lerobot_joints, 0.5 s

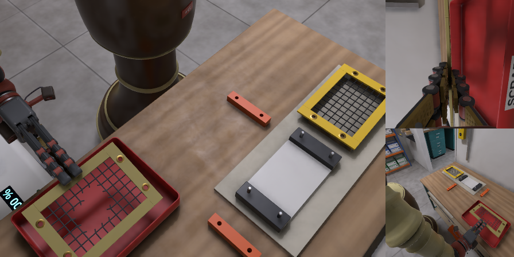R joints 87 42 42 72 -84 -69 115, 325 -640 899, 94 -19 -29, -29 5 -96, 4. Torso joints 261. Base. Camera 720 -803 1580, -29 47 -83, 85 53 0
{"j1.pos": 86.6, "j2.pos": 41.5, "j3.pos": 42.4, "j4.pos": 71.5, "j5.pos": -83.6, "j6.pos": -68.6, "j7.pos": 114.8, "grip.pos": 3, "t1.pos": 260.6, "forward.pos": 0.0, "left.pos": 0.0, "turn_left.pos": 0.0}

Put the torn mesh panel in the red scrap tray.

{"j1.pos": 84.8, "j2.pos": 41.8, "j3.pos": 41.6, "j4.pos": 71.8, "j5.pos": -85.2, "j6.pos": -62.3, "j7.pos": 116.5, "grip.pos": 14, "t1.pos": 260.6, "forward.pos": -0.1, "left.pos": 0.0, "turn_left.pos": 0.0}
